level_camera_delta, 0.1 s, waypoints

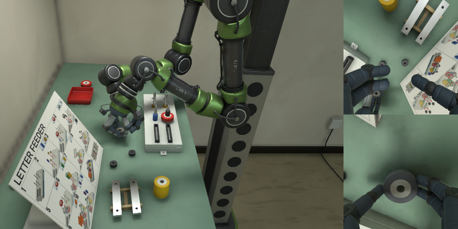R -153 735 960, 0 100 0, -65 0 76, 52, tips 0 -36 146, 12 34 147, -12 33 147. L -110 596 761, 0 100 0, -78 0 -62, 32, tips 0 25 130, 12 -24 131, -12 -24 131. Base. Camera 773, 5 55 83, 100 -9 0

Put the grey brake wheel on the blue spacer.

R528454517500500500483t500518495i500487497m500489497 L500500501500500500501t500500500i500499500m500500500 B500501500
